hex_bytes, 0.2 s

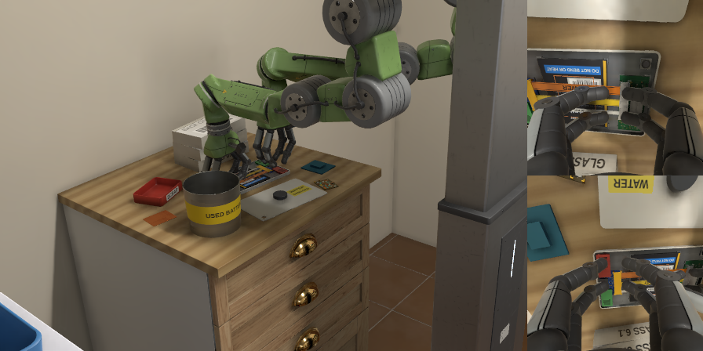R -10 687 1611, -5 100 -5, -76 -7 -64, 18, tips 18 -17 146, 18 17 146, -18 17 147, -18 -17 146. L -133 724 1555, 7 100 6, -76 10 -64, 14, tips 18 15 130, 18 -15 130, -18 -15 130, -18 16 131. Base. Camera 1628, -2 41 91, 100 6 0

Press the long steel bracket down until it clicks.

800800800800800800DA38008008008008008008008008008008008007FE808829800800800E28800800800800800800800800800800800800800800800
